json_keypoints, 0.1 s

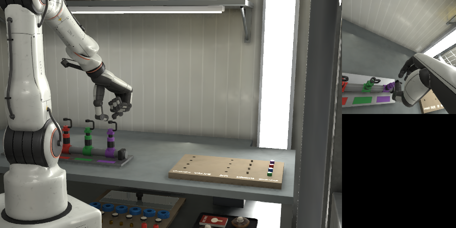R 487 259 147, 0 0 -100, 100 9 0, 8, tips 24 45 155, 25 88 156, 9 62 105, -14 56 93, -31 55 84. Base. Camera -445 -993 472, 69 70 -19, 71 -70 1
{"arm": {"points": [486.9, 259.0, 267.4, 472.7, 258.0, 147.4, 500.8, 260.5, 147.4], "thumb": [24.0, 45.3, 155.2], "index": [25.3, 88.0, 156.4], "middle": [9.2, 61.6, 104.8], "ring": [-14.1, 56.4, 92.8], "little": [-30.7, 55.4, 84.1]}, "base": [0.0, 0.0, 0.000]}

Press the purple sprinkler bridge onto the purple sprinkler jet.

{"arm": {"points": [487.0, 257.7, 268.0, 472.7, 256.6, 148.0, 500.7, 259.1, 148.0], "thumb": [24.1, 45.4, 155.2], "index": [25.3, 87.8, 156.3], "middle": [9.2, 61.7, 105.0], "ring": [-14.1, 56.6, 93.3], "little": [-29.8, 55.8, 83.8]}, "base": [-0.2, 0.0, 0.000]}
